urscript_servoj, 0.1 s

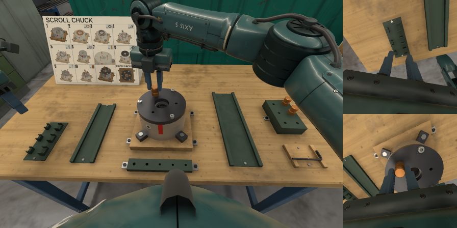R joints 97 -5 -91 54 -84 93 -110, 521 69 1022, -1 0 -100, -17 -99 0, 24. L joints 81 79 -69 101 -90 101 -8, 409 443 1027, 1 0 -100, -49 -87 -1, 29. Torso joints 403. Base. Head 2 47. Camera 109 2 1330, 68 2 -73, 3 -100 0
servoj([1.6878, -0.0947, -1.5842, 0.9495, -1.4579, 1.6255, -1.9275]) # right
rq_move(200) # right
servoj([1.4056, 1.3866, -1.2006, 1.7609, -1.5680, 1.7694, -0.1451]) # left
rq_move(188) # left
set_torso([0.403])
set_base([0.000, 0.000, 0.0000])
set_head([0.0280, 0.8201])

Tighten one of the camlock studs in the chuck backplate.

servoj([1.6927, -0.0909, -1.5933, 0.9538, -1.4459, 1.6168, -1.4286]) # right
rq_move(226) # right
set_base([0.000, 0.000, 0.0001])
